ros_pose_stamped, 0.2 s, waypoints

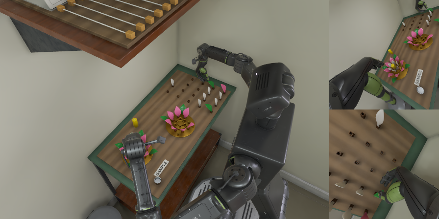R 406 -570 79, -65 19 -74, 71 -20 -68, 20, tips 15 30 125, 24 65 125, 7 64 126, -10 40 66, -21 39 60. L 461 200 311, 0 0 -100, -70 72 0, 96, tips 15 12 123, 21 -106 124, 4 -106 125, -13 -107 122, -28 -104 102. Base. Camera 112 573 1192, 30 -55 -78, -90 -44 -4
right_pose: {position: {x: 0.4059, y: -0.5701, z: 0.0791}, orientation: {x: -0.743, y: -0.562, z: 0.216, w: 0.292}}
right_gripper: {position: 0.0197}
right_thumb: {thumb_x: 0.0148, thumb_y: 0.0297, thumb_z: 0.1246}
right_index: {index_x: 0.0239, index_y: 0.0645, index_z: 0.1254}
right_middle: {middle_x: 0.0066, middle_y: 0.0642, middle_z: 0.1255}
right_ring: {ring_x: -0.0097, ring_y: 0.0402, ring_z: 0.0657}
right_little: {little_x: -0.0211, little_y: 0.0387, little_z: 0.0600}
left_pose: {position: {x: 0.4609, y: 0.2005, z: 0.3107}, orientation: {x: 0.377, y: -0.926, z: -0.001, w: 0.001}}
left_gripper: {position: 0.0960}
left_thumb: {thumb_x: 0.0151, thumb_y: 0.0120, thumb_z: 0.1231}
left_index: {index_x: 0.0211, index_y: -0.1056, index_z: 0.1242}
left_middle: {middle_x: 0.0040, middle_y: -0.1062, middle_z: 0.1253}
left_ring: {ring_x: -0.0125, ring_y: -0.1069, ring_z: 0.1215}
left_little: {little_x: -0.0281, little_y: -0.1044, little_z: 0.1022}
base: {forward: 0.0000, left: 0.0000, turn_left: 0.000}

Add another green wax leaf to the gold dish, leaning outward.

right_pose: {position: {x: 0.4046, y: -0.5807, z: 0.0705}, orientation: {x: -0.709, y: -0.602, z: 0.236, w: 0.282}}
right_gripper: {position: 0.0196}
right_thumb: {thumb_x: 0.0148, thumb_y: 0.0296, thumb_z: 0.1246}
right_index: {index_x: 0.0238, index_y: 0.0646, index_z: 0.1254}
right_middle: {middle_x: 0.0066, middle_y: 0.0648, middle_z: 0.1256}
right_ring: {ring_x: -0.0097, ring_y: 0.0402, ring_z: 0.0653}
right_little: {little_x: -0.0208, little_y: 0.0386, little_z: 0.0600}
left_pose: {position: {x: 0.4609, y: 0.2007, z: 0.3106}, orientation: {x: 0.377, y: -0.926, z: -0.001, w: 0.001}}
left_thumb: {thumb_x: 0.0150, thumb_y: 0.0119, thumb_z: 0.1231}
base: {forward: 0.0000, left: -0.0002, turn_left: 0.000}
